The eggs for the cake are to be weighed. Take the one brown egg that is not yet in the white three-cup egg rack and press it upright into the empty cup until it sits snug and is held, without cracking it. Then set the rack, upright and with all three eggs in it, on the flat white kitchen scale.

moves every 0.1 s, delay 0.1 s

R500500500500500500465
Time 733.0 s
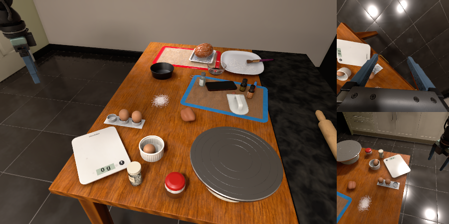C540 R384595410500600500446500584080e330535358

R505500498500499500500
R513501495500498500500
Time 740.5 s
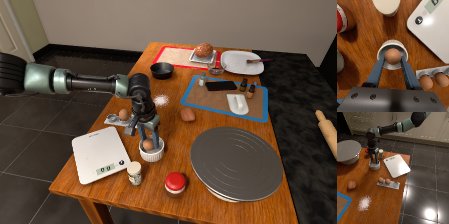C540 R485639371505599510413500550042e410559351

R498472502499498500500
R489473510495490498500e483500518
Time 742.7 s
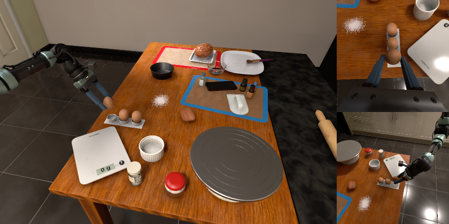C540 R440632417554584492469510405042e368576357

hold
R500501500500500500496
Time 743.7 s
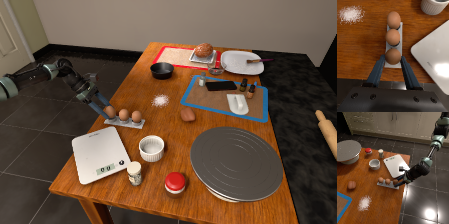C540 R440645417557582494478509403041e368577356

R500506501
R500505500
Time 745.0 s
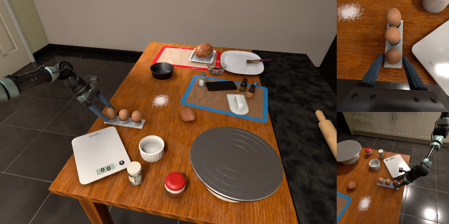C540 R440647417557582495478509403053e369577356

R513504497497497499500
R519505496496495499500
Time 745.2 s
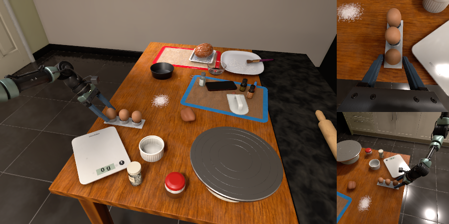C540 R442647417557582495479508402053e370576357

R521506495496495500500
R519506496497496500500
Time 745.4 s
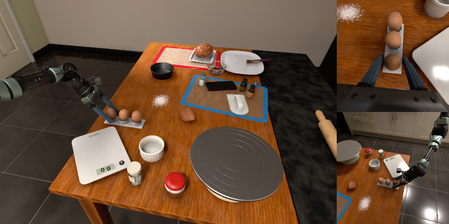C540 R445648416558582494482506402053e372575357

R515504497497496499500
R511503497497497499500
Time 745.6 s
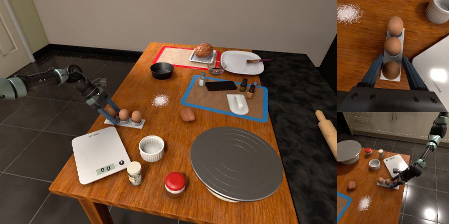C540 R449650415558582494485503401053e375574358

R509502499498498500500
R505502499
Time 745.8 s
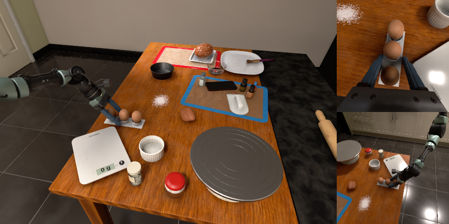C540 R452650414558581493488500401053e377572359

hold
hold
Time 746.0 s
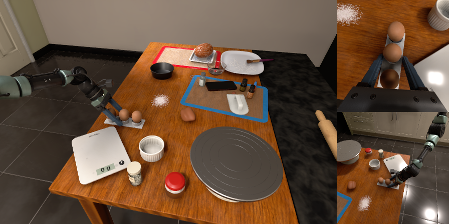C540 R453651414558581493489500401053e378572359

hold
R500500500500500500497
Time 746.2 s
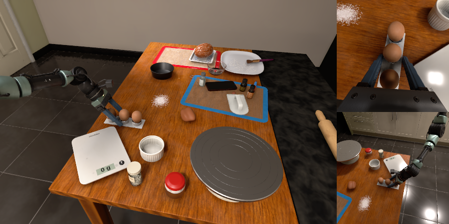C540 R453651414558581493489500401053e378572359

hold
R500500500500500500497
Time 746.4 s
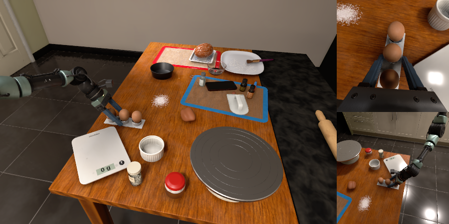C540 R453651414558581493489500401050e378572359

hold
R500500500500500500497
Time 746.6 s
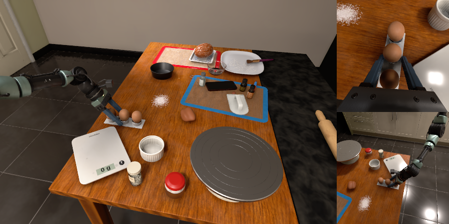C540 R453651414558581493489500401047e378572359

hold
R500500500500500500497
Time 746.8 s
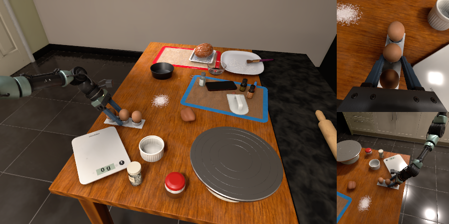C540 R453651414558581493489500401044e378572359

hold
R500500500500500500497
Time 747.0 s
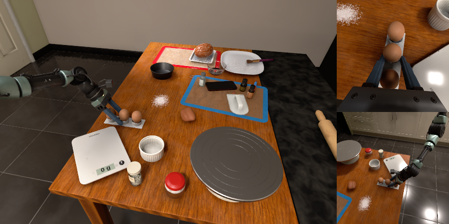C540 R453651414558581493489500401041e378572359

hold
hold
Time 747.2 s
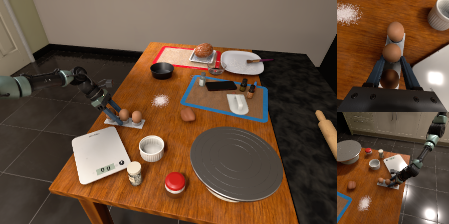C540 R453651414558581493489500401040e378572359

hold
hold
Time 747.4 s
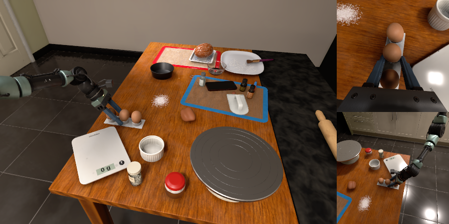C540 R453651414558581493489500401040e378572359

hold
R500495500500500500494
R500491500
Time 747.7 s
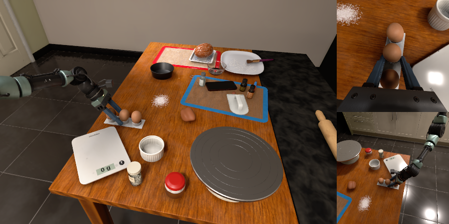C540 R453651414558581493489500401040e378572359

R500489500500500500494
R499488499
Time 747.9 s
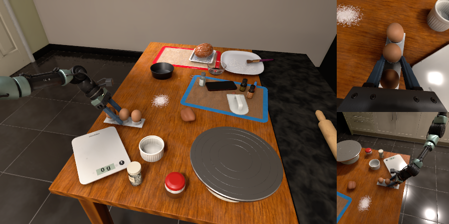C540 R453649414558581493489500401040e377573359

R499485498
R497484494500502499500
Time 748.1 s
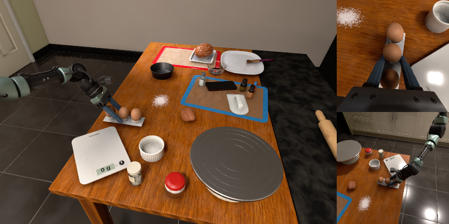C540 R453646414558581493489500401040e376574358

R494485486500504499500
R491486478500506500500
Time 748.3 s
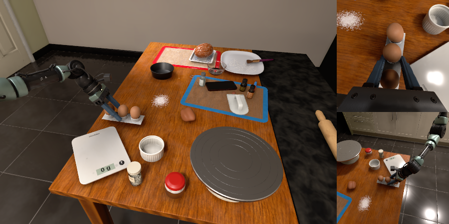C540 R452642412558581492487500401040e373577355

R487491469500508500500
R484496463500509500500
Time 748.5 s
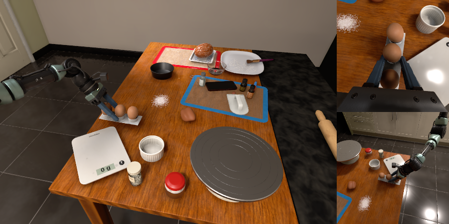C540 R450640408558581491483500401040e371579352

R483499459500510500500
R483499458499511500500
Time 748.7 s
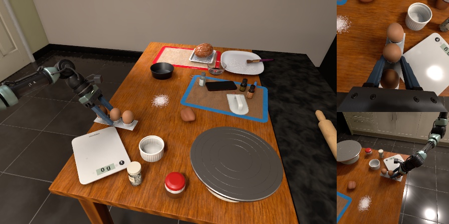C540 R447639400557581487477501403040e368583346

R483499459499511500500
R484499462500510500500
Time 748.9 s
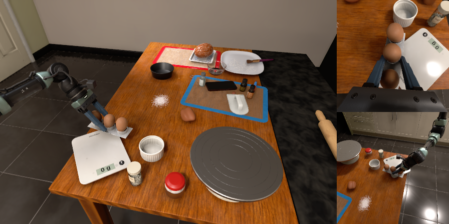C540 R443639391556581482469500405040e366586339

R486502467500509500500
R489506474499507500500
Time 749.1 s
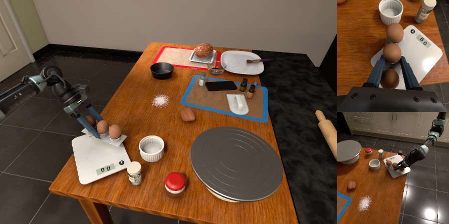C540 R440638382554581478462501407040e365588332

R493510484499504500500
R497511493500502500500
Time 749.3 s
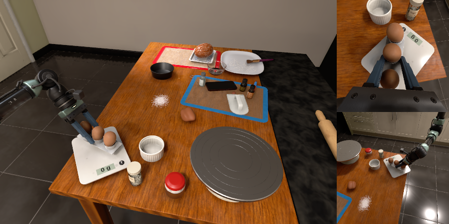C540 R437640375553581475457500410040e365590326

R499507498
hold
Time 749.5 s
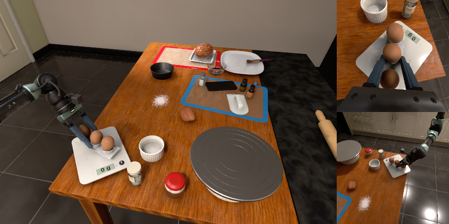C540 R436642374553581474456500410040e365590325

hold
hold
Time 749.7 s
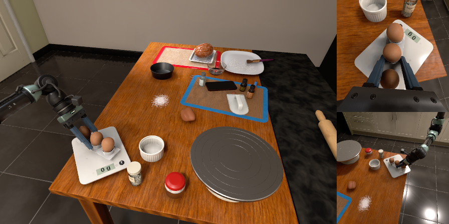C540 R436643374553581474456500410040e365590325

R500503500
R500506500
